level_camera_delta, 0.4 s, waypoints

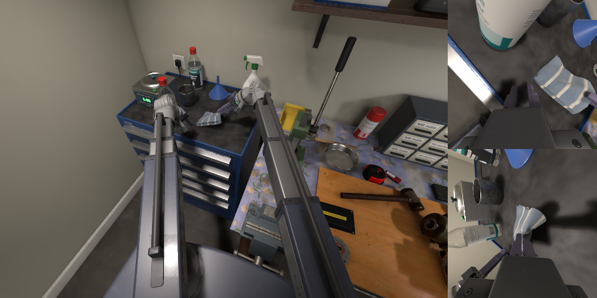R -16 626 757, -65 71 27, 65 71 -28, 3. L -174 664 694, 18 87 46, 73 -43 52, 20. Camera 758, 0 77 64, 100 0 0

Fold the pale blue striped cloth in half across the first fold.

R543541482488500470502 L500500500
